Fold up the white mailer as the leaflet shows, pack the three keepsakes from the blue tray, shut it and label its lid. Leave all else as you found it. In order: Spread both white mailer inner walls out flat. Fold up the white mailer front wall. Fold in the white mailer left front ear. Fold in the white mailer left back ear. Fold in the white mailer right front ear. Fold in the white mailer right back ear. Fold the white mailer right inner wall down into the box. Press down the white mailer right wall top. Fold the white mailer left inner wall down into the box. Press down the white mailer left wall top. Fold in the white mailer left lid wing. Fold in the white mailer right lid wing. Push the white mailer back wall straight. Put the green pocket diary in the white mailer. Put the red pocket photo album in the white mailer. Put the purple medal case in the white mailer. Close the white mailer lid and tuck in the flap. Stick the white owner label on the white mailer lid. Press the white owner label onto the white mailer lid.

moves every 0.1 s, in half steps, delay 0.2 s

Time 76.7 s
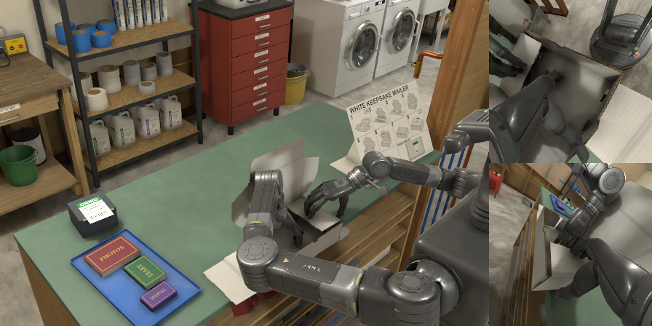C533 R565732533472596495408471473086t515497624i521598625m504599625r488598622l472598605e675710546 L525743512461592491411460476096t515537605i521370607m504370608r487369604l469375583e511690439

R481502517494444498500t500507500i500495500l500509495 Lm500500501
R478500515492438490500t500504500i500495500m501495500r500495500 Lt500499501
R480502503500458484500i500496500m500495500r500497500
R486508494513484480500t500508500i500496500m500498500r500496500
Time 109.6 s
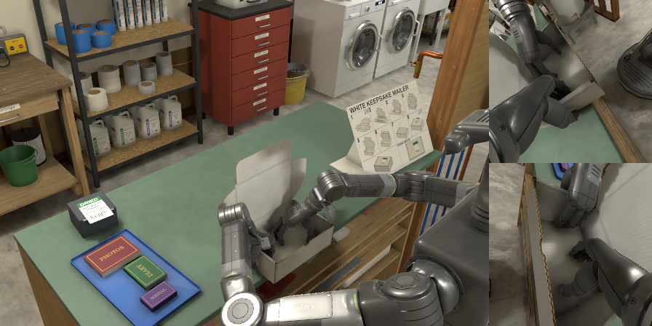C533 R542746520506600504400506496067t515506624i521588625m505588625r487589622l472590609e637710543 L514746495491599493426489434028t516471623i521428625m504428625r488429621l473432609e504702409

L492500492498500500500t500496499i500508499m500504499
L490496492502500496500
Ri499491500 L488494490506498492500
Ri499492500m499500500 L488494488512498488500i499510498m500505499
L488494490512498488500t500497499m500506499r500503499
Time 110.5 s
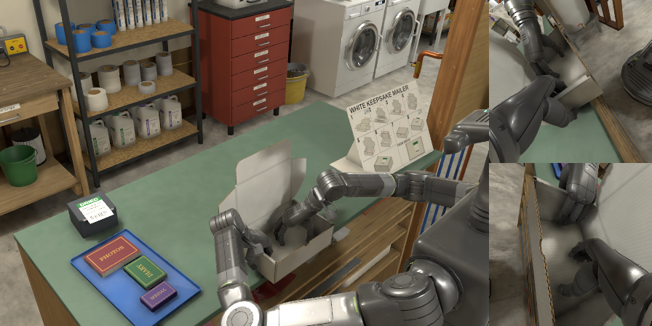C533 R542746520506600503400506496066t515506624i521585625m503588625r487589622l472590609e637710543 L512746494500600500426500433023t516465622i521428626m504427626r487428621l473432609e504704405

Ri500495501 Lt500493498i500513497
Ri500495501 Lt500492497i500513497m501508498
Ri500496501 Lt501491497i500513497r500502500l500502500
Lt501492498i500511498m500506499l500501500
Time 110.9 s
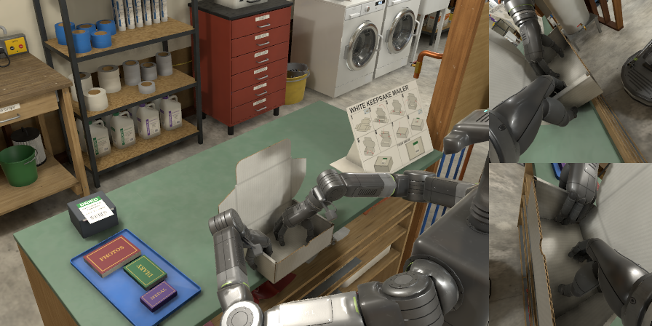C533 R542746520506600503400506496066t515506624i521586625m504588625r487589622l472590609e637710543 L512746494500600500425500433020t516463622i521429625m504428625r487428621l473432609e504704405

Ri500497500 L504496504494500506500t500497499i500504499m500502499r500501500
L512498510488500516500t500501500i500499500m500499500r500499500l500499500
Ri500498500 L516500514486500516500t500502500i500498500m500498500r500498500l500498500
Ri500498501m501500500 L514502512492500510500t500499499i500499500m500499500r500499500l500499500
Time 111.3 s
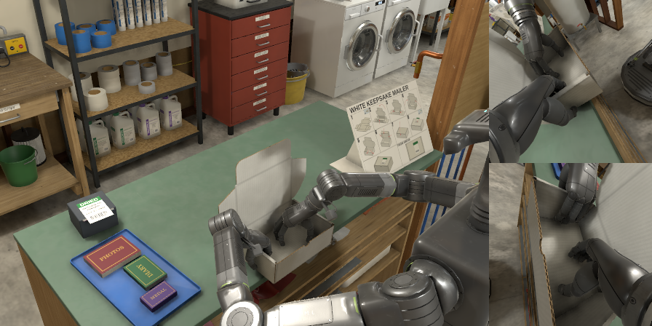C533 R542746520506600503400506496066t515506624i521586626m504588625r487589622l472590609e637710543 L512746494499600499426498433017t516462622i521430625m504430625r487430621l473433609e504704406

Ri500499501 L510504508496500504500t500498499i500499500m500499500r500499500l500499500
L508506506t499505502i500501500m500502500r500501500
Ri500500501 L506508504t499503501m500501500r500506500l500501500
L502508502t501491498i500505499m500503499
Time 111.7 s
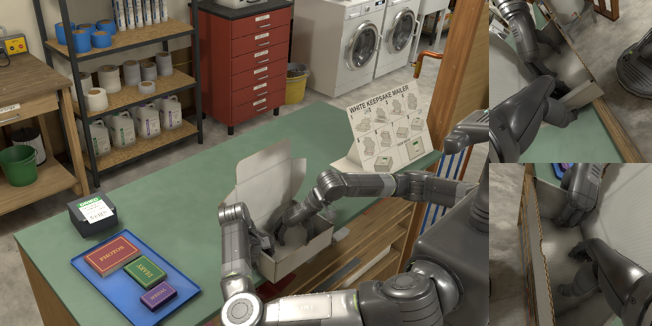C533 R542746520506600504400506496066t515506624i521586626m504588625r487589622l472590609e637710543 L513746495491599492426488433025t516469623i521429625m504428625r487428621l473431609e504702410

Ri501500500 L498508500t503474491i499511497m500505498
Ri501500500 L498510498t505462482i499518494m500509497
Ri501500500 L500506500t504463482i499516495
Ri501501500 Lt504464482i499518494m500508498r500502500l500502500
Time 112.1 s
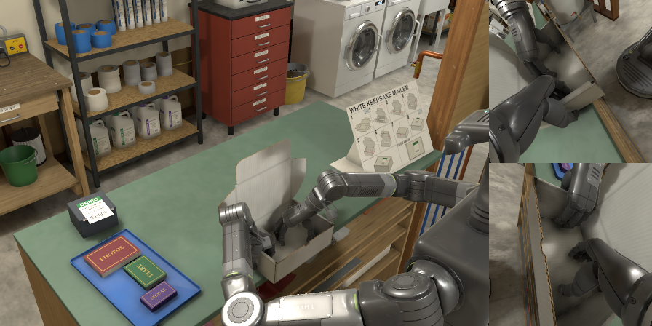C533 R542746520506600504400506496067t515506624i521587626m504588625r487589622l472590609e637710543 L513747495490599492426487434020t516469623i521435624m504432624r487434621l473432609e504703410

L504502502i500517494
L508496504t505468483i500516494m500506498r500504500l500504500
Ri501503501 L508490504504500494500t504470484i500515494m501505498
Ri501504501m499500500 L506486502510500488500i499516494m501506498r500503500l500503500
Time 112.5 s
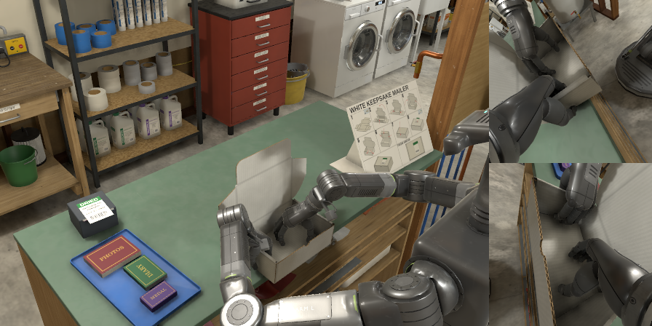C533 R542746520507600504400507496066t515506624i521585625m504588625r487589622l472590609e637710543 L512747494490599491427487433004t516460621i520441623m504440622r487436621l473433609e504703409

Rm499501500 L502484500517500482500t504469484i499517494m500507498r500502500l500502500
Ri501506500 L500484500521502479500i499518492m500508497r500502500l500502500
L500486502517502482500t504469483i500520491m500510496r501506498l499503500
Ri501507500 L502486504510500490500i500522491m501511496
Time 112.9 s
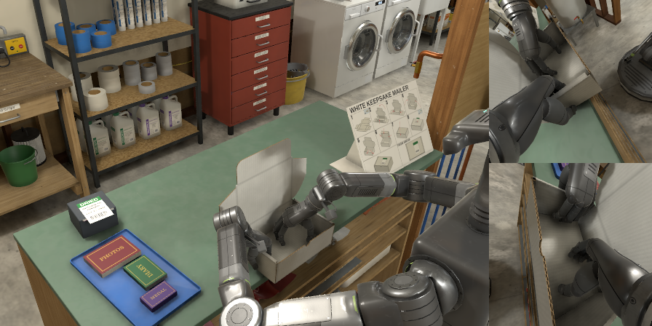C533 R542746520506600504400507496066t515506624i521585625m504588625r487589622l472590609e637710543 L512747494496600496426494433004t516458621i520440624m504439623r487438621l473437609e504704407

Lm501511495r501506498l500503499
Ri501508500 Lt504468482l501503499
hold
Rm501499500 L506490504498500504500
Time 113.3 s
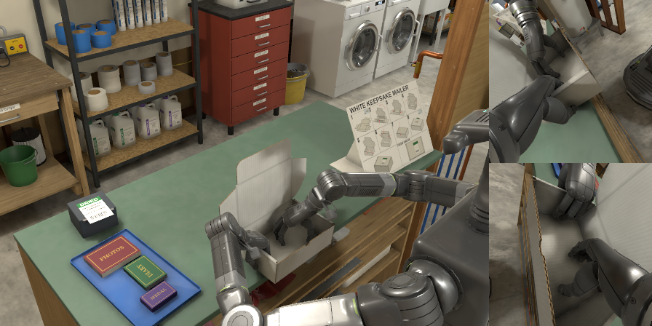C533 R542746520507600504400507496066t515506624i521585625m504588625r487589622l472590609e637710543 L512746494503600502426504433003t517459622i525441625m505440624r488440621l472440609e505706404

Ri500509500 L510494508488500516500
L512498510481500523500
Ri500510500 L512500508483500520500l501500500e495478526
Ri501510500 Lt501478490i496513494m500505497r500502499
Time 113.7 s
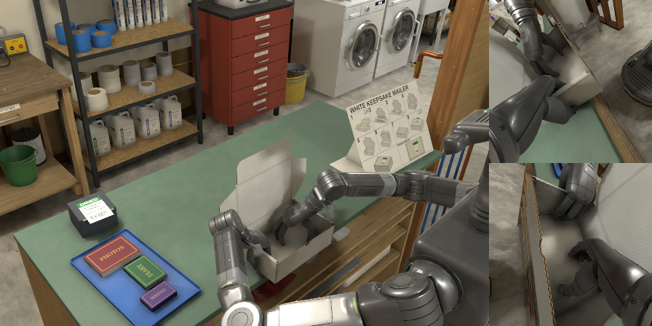C533 R542746520507600504400507496066t515506624i521586625m504588625r487589622l472590609e637710543 L512746494500600499426499433003t517459623i525442625m505441624r488441621l473441609e505705406

Ri501510500 Lt500495499i499501500m500501500r500499500l500499500
Ri501510500m499500500 L506500504500502500500t500500499i501498500m500499500r500498500l499499500
Lt500500499i502498500m500497500r500497500l499498500
Ri501511499 Lt501500499i501497500m500497500r500497500l499497500
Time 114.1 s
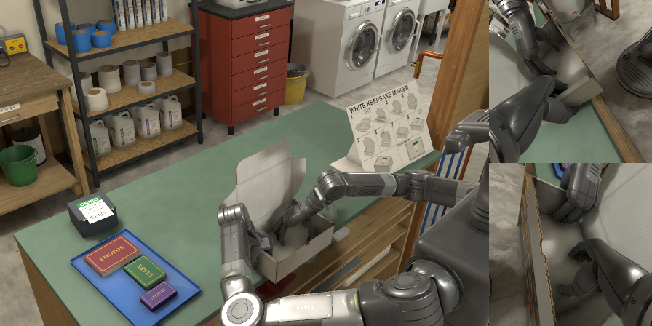C533 R543746520507600504400507496067t515506624i521586626m505588625r487589622l472590609e637710543 L513746495491599492427488433006t517462624i524442624m505441623r488441621l474441609e504702409

Ri501511499 Lt501499499i501497500m500496500r500497500l500497500
Lt501500499l500497500
Lt501499499i500499500m500500501
Ri501511499 L500492500502500496500t501498499m500502500
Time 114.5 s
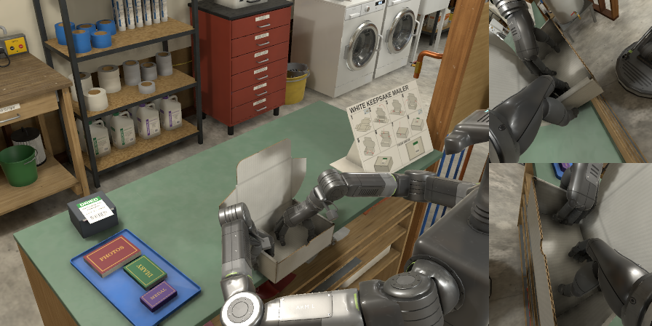C533 R543746520506600504400507496067t515506624i521587626m504588625r487589622l472590609e638710543 L513747495490599492426487434013t517466623i526438624m505437623r488437621l473437609e504702409

L498474500506500492500t501497499m500502500
L496450498512500486500
Ri501512499 L496424498517500482500t501496499
L494412496517496482500
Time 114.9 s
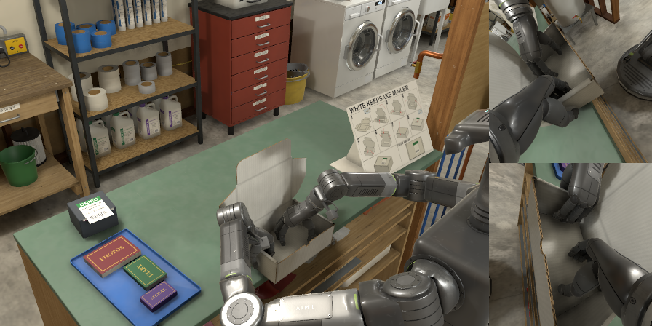C533 R543746520506600504400507496067t515506624i521587626m504588625r487589622l472590609e638710543 L513744495493600494426491433013t517467623i526438624m505439624r488437621l473436609e504702409

L490418492512490486500
L488442488506486492500
L484472486502490496500t500497499
L484498488t498504501i498499501m500499501r500499501l500498500
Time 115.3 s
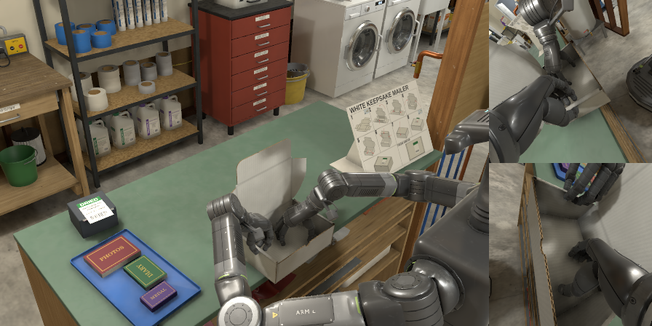C533 R543746520506600504400507496067t515506624i521587626m504588625r487589622l472590609e638710543 L513729494504600504428505431011t518464623i526438624m505439624r488437621l473436609e502699405

L488516494t498506502i497498501m499498501
L494524498t498507502m499498501l499498500
L498528502i498499500m499498501r500499500
Ri501512498 L498534502
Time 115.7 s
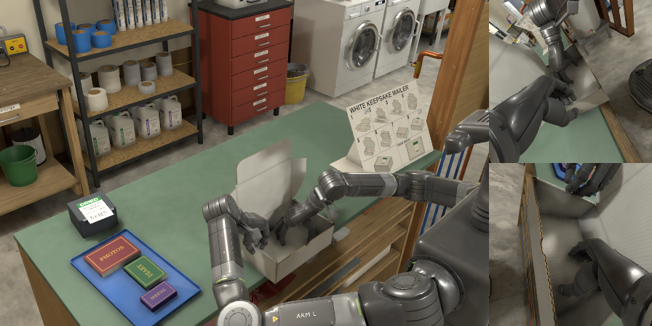C533 R543746520507600504400507496067t515506624i521588626m504588625r487589622l472590609e638710543 L511728492504600505430507428015t517467624i523437625m505438624r488436622l473434609e502698401

L496538500t499501500i498498500m500496502
L494542500i498497501m500495504
Ri501510499 L492542498m500494505
Ri501509500 L492540496
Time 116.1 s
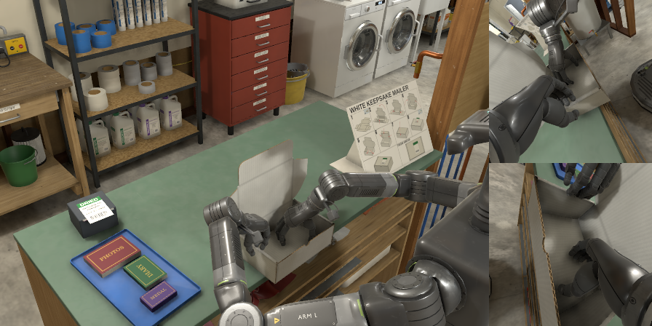C533 R544746520507600504400507496068t515506624i521590625m504588625r487589622l472590609e638710543 L511729492505600507430508429017t516470624i521436625m504441620r488435622l472433609e502700401

Rm501500501 Li501501500m499491507
Ri501508500 Lm499490509
Lm499489510
Ri501508499 Lm499488510
